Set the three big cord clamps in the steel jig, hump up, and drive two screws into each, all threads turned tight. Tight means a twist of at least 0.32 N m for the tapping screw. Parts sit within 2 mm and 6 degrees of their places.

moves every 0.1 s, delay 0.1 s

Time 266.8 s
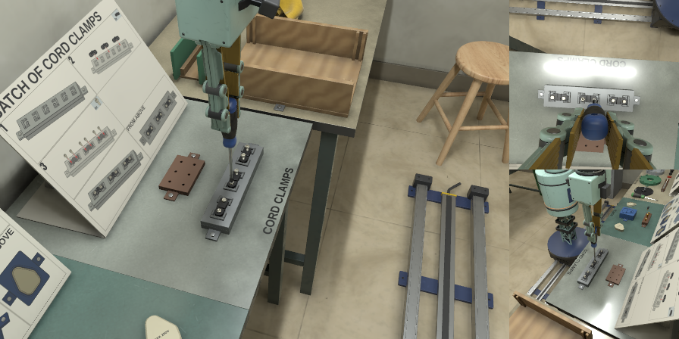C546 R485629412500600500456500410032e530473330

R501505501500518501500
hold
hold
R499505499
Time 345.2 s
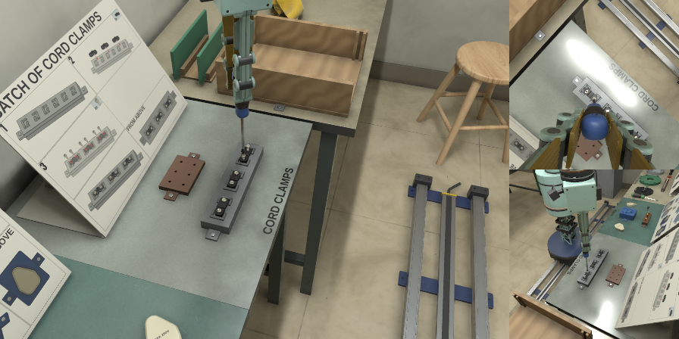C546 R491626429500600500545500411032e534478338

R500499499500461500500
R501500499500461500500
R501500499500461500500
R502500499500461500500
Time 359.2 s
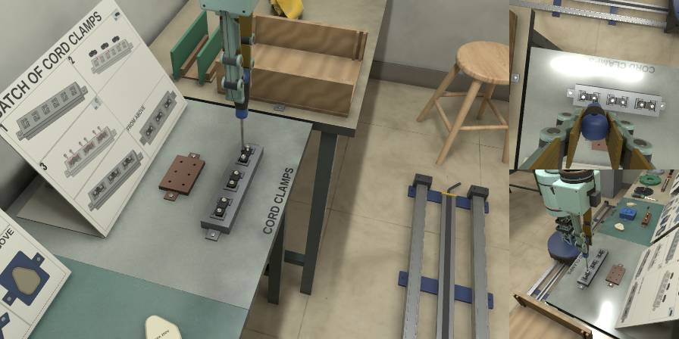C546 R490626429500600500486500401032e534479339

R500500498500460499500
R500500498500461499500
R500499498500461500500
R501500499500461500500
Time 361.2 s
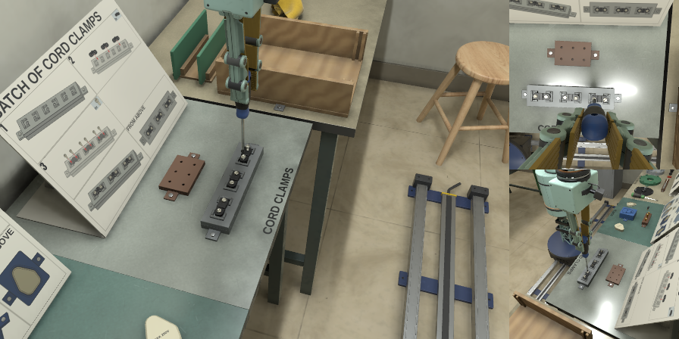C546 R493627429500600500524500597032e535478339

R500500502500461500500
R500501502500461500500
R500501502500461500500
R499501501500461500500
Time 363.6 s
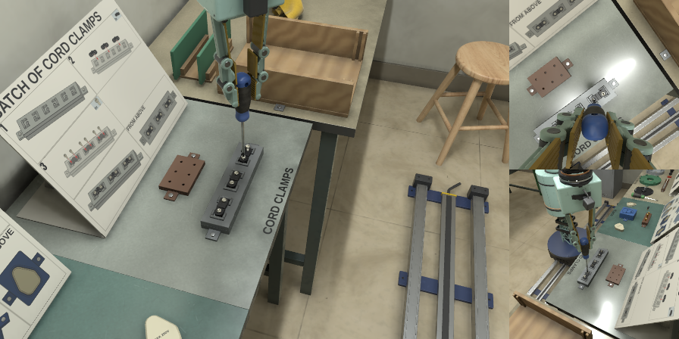C546 R492628428500600501594499534032e534479339

R498505499500542501500
R498505499500541500500
R498505500500541500500
R498505500500541501500
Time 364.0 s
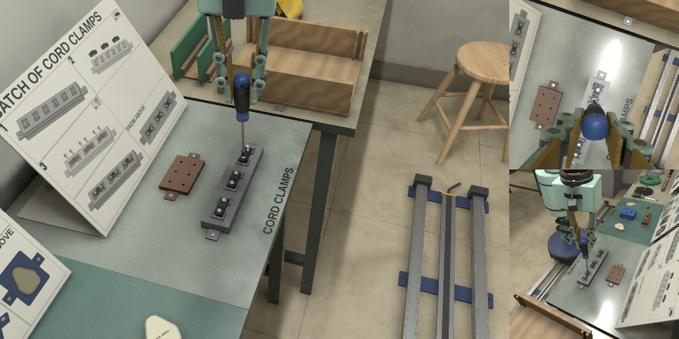C546 R492629428501600501598499481032e534479339

R499505500500541501500
R498505501500542501500
R498505501500542501500
R498505501500541501500
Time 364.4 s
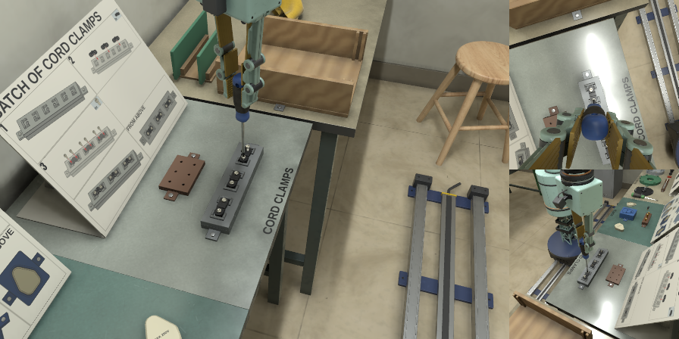C546 R491629428501600500563500423032e533480339

R499505501500541501500
R499505502500542501500
R499505502500542501500
R499505501501541501500
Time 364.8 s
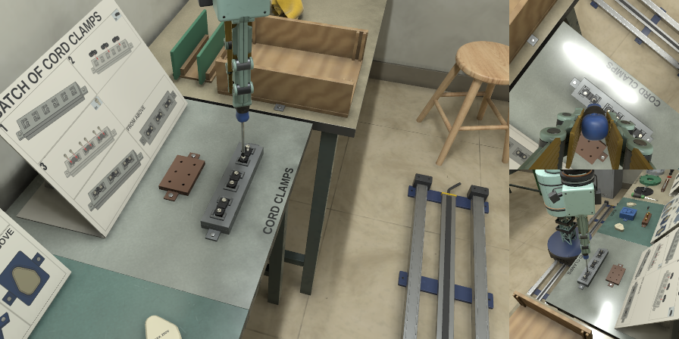C546 R491629429500600500515500401032e533480340

R499505501501541500500
R500505501501541500500
R500505502500541501500
R501505502501541501500
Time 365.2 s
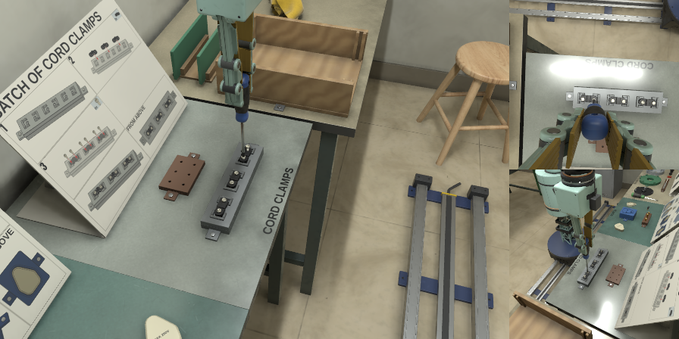C546 R490629430501600500456500410032e533481340

R501505501501533501500
R500505500501517500500
hold
hold
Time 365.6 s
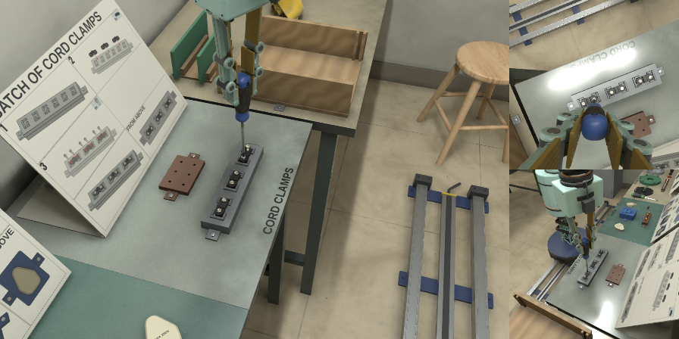C546 R491629430500600500427500432032e533481340

hold
R500499500500495500500
R499494499500488500500
R499493498500476500500
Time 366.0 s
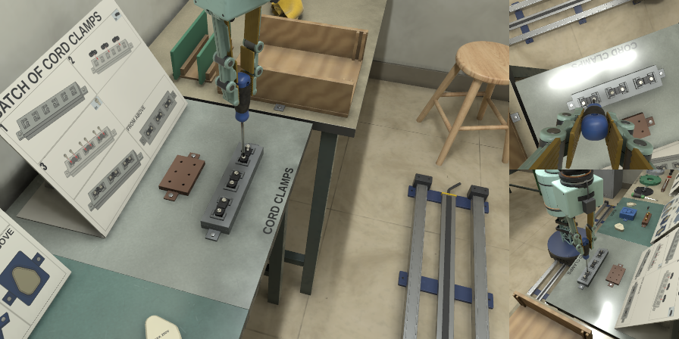C546 R491628430500600500431500427032e533480340

R499496498500465500500
R499500499500460500500
R500500499500459500500
R500499498500460500500
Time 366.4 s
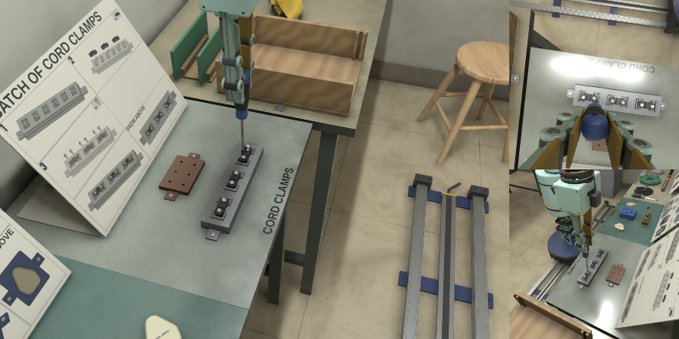C546 R490627429500600500486500401032e534479339

R500500498500460500500
R500500498500460500500
R501500498500461500500
R501499499500462499500
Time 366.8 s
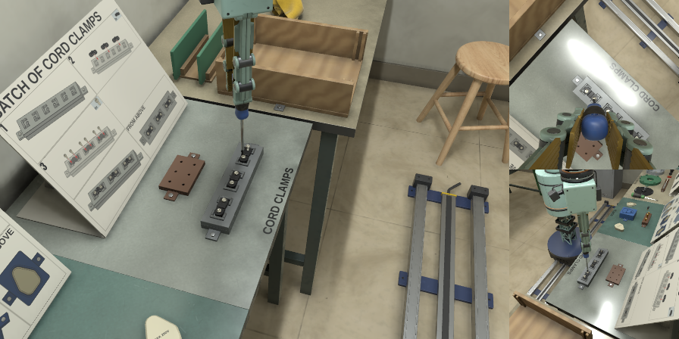C546 R491627428500600500545501411032e534479338

R501500499500461499500
R501500499499461500500
R502500499499461500500
R502500499500461500500
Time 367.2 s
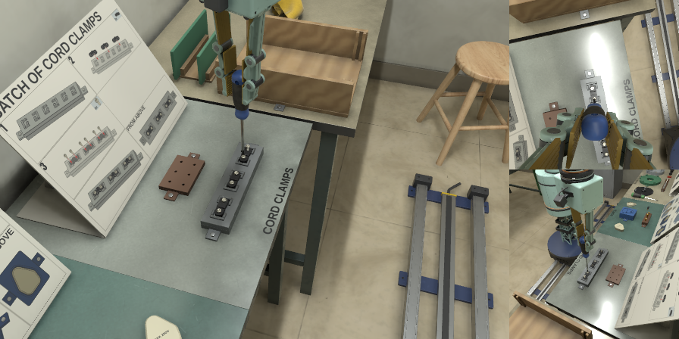C546 R491627428500600500584500446032e534479338

R502500499500461500500
R502499500500461500500
R502500500500461500500
R502500500500461500500
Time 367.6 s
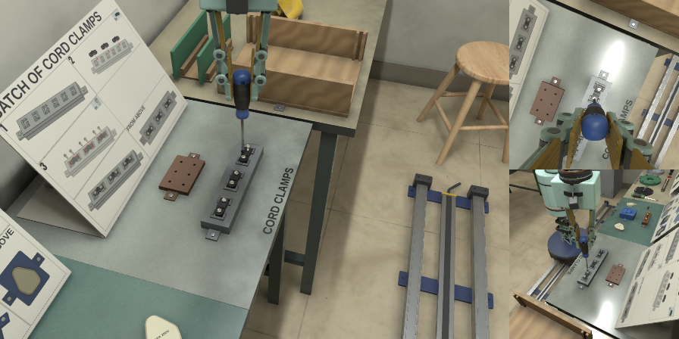C546 R492627428500600500599500511032e534478338

R502500501500461500500
R501499501500461500500
R501500501500461499500
R501500501501461499500
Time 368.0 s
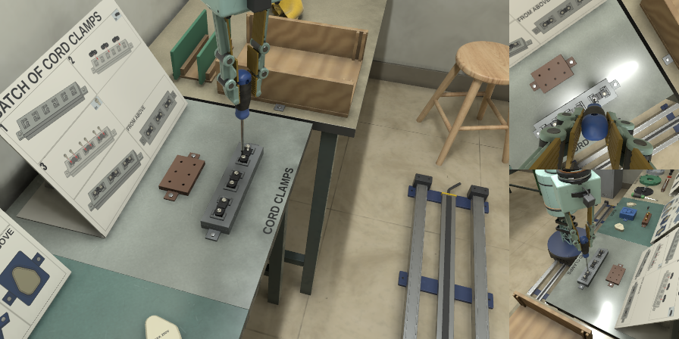C546 R493627428500600500576500565032e535478339

R501500502501461500500
R501499502500461500500
R501499502500461500500
R501500502500461500500
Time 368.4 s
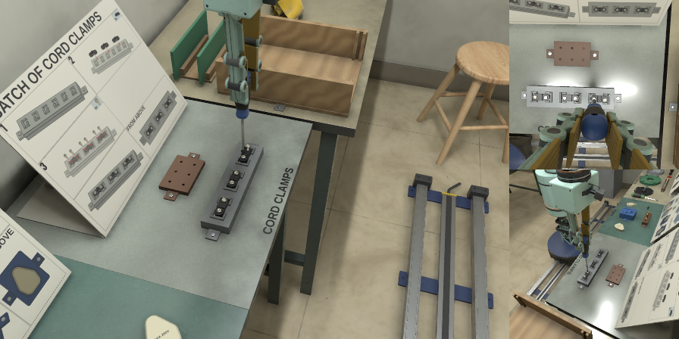C546 R493627429500600500525499597032e535478339

R501500502500461500500
R500501502500461500500
R499502501500461500500
R499501501500460500500
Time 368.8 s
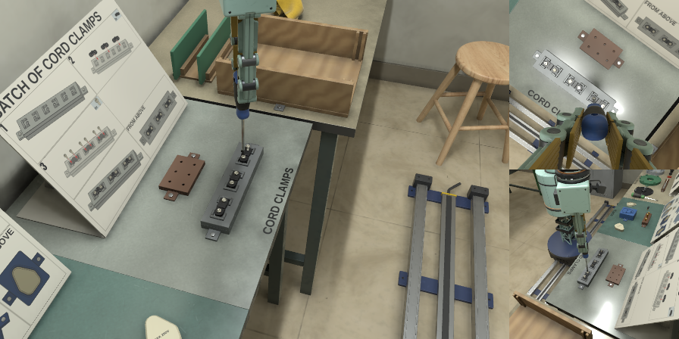C546 R493627430500600500465500594032e535479339

R499501502500459500500
R499501502500459500500
R499504501500471500500
R499506500500490500500
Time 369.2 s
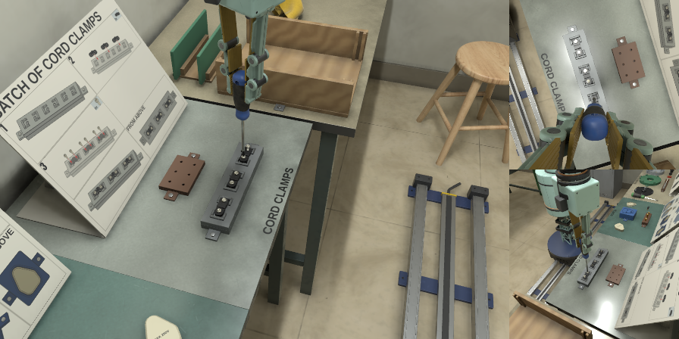C546 R493628430500600500423500563032e535480340

R500506500501510500500
R501504499501528500500
R501504499500538500500
R501505499500540500500
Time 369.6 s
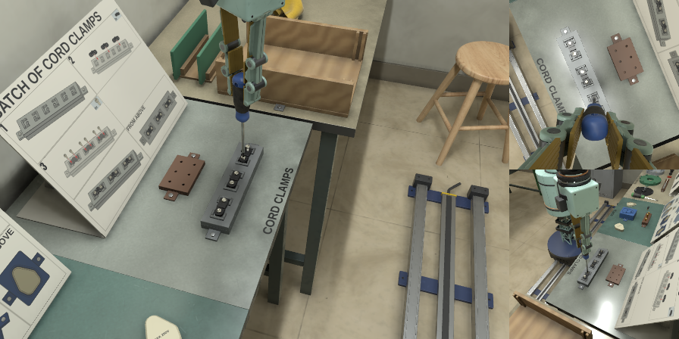C546 R493629430500600500445500583032e534480340

R501505499500541500500
R501505498501541501500
R500505498500541501500
R500504499500542500500
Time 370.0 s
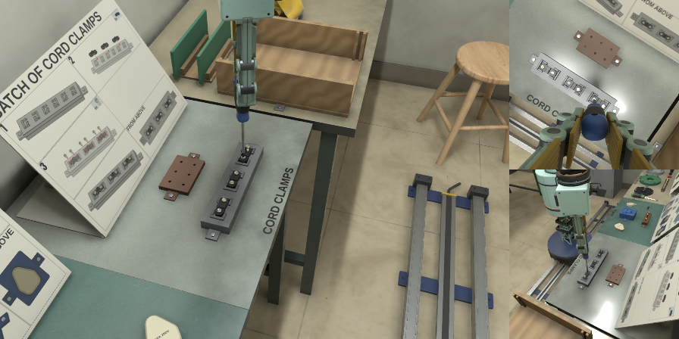C546 R493629429500600501502499600032e535479340

R499504499500542500500
R499505498500541500500
R499505498500541500500
R499505498500541501500
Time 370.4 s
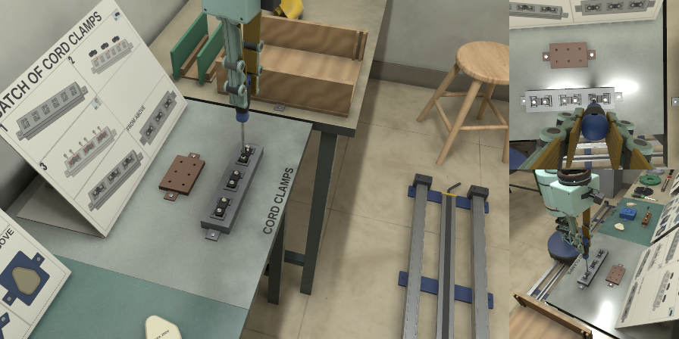C546 R493629429500600500559499581032e534479339

R499505499500541501500
R499505499500542501500
R498505499500542500500
R498505499500541500500
